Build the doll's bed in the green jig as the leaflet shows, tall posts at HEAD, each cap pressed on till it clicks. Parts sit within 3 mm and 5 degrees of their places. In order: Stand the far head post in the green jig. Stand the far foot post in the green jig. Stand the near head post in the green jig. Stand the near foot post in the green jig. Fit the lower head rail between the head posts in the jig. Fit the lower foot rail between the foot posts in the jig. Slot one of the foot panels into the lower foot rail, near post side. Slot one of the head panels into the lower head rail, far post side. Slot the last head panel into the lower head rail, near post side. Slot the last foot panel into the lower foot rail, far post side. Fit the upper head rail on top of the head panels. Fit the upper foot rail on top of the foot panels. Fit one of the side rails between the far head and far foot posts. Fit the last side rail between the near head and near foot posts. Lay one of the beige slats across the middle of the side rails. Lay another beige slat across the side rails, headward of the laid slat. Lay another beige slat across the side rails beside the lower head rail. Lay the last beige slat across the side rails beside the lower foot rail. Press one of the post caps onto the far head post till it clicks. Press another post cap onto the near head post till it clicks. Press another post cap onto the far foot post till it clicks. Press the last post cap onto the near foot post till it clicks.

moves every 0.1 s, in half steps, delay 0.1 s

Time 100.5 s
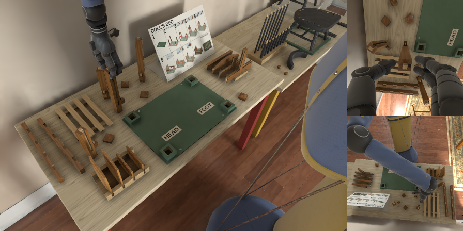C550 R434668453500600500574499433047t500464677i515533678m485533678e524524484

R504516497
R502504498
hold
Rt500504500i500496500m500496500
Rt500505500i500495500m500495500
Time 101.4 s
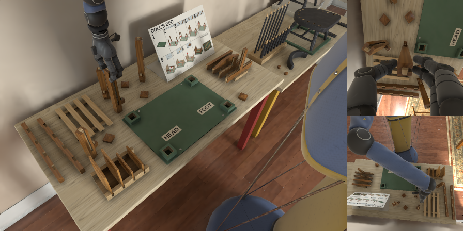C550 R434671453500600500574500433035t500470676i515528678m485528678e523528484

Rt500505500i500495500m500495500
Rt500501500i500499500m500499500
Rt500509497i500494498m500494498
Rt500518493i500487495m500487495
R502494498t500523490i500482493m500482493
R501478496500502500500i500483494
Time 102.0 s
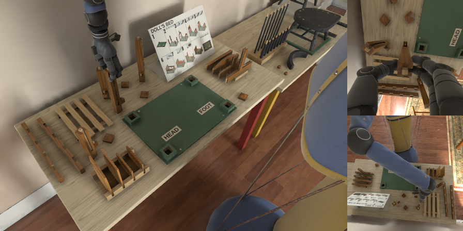C550 R434671453500600500574500433027t500474676i515524678m485524678e523528484

R505460493t500522491i500482494m500482494e502476500
R518442484500502500500
R533434471500502500500
R549448459500504500500
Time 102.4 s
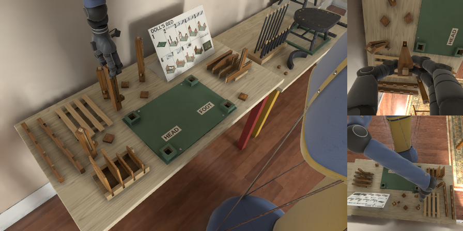C550 R435665452500600500573500432026t500475676i515524678m485524678e525522486

R558470454500506498500
R558490452500506498500
R549498459e507502509
R538506469500504498500e505506507
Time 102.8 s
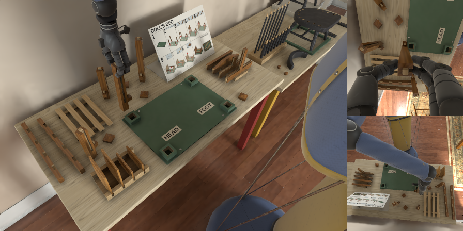C550 R447657443500600500570500429026t500475676i515524678m485524678e530517491

R529508474e500508502
R520510481500502498500
R513508488500502500500
R505504493
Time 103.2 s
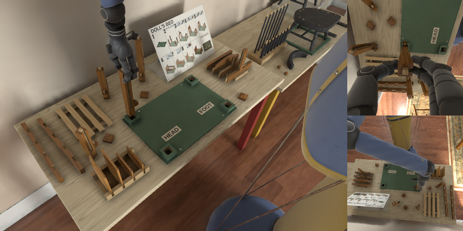C550 R453660438500600500569500428026t500475676i515524678m485524678e531518492

R504502497
hold
hold
R501496496
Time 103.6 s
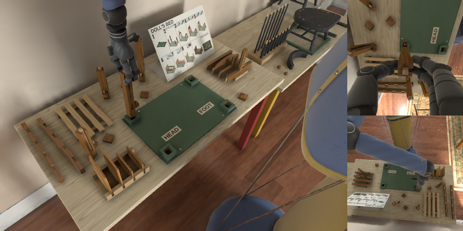C550 R454661437500600500568500427026t500475676i515524678m485524678e531519492

hold
hold
hold
hold
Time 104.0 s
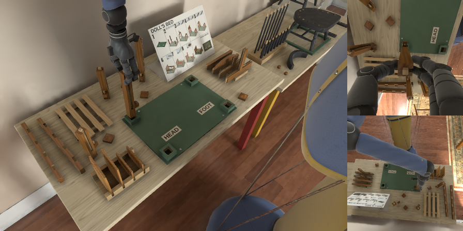C550 R454661437500600500568500427026t500475676i515524678m485524678e531519492

R501498496
R503502496
R505506493
R505506493
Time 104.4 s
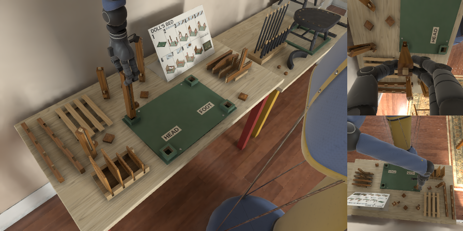C550 R454662437500600500568500427026t500475676i515524678m485524678e531519492

R503506496
R501506496
R499506496
R500506498
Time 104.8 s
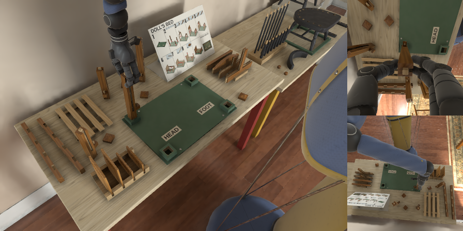C550 R455664436500600500568500427026t500475676i515524678m485524678e531521492

R502506498
R502506498
R502506498
R501508496
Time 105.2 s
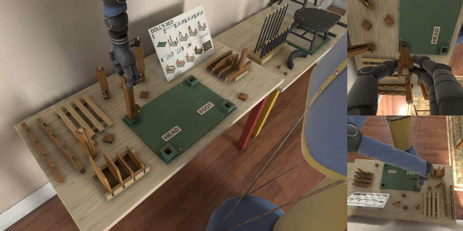C550 R455666437500600500568500427026t500475676i515524678m485524678e530522492

R501508496
R501508496
R502506498
R502506498
